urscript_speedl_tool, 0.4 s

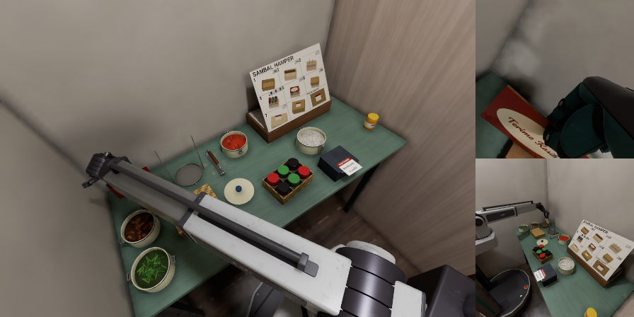R -560 711 518, 8 100 4, -51 0 86, 0, tips 15 40 121, 23 53 121, 6 53 122, -8 29 66, -16 31 57. Base. Camera 847, -8 77 63, 99 11 0

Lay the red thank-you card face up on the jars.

speedl(in_tool([-0.005, -0.001, -0.051, 0.02, 0.00, 0.00]), a=5)
rq_move(255)
set_thumb([0.000, 0.000, 0.000])
set_index([0.000, 0.000, 0.000])
set_middle([0.000, 0.000, 0.000])
set_ring([0.000, 0.000, 0.000])
set_little([0.000, 0.000, 0.000])
set_base([0.000, 0.000, 0.000])
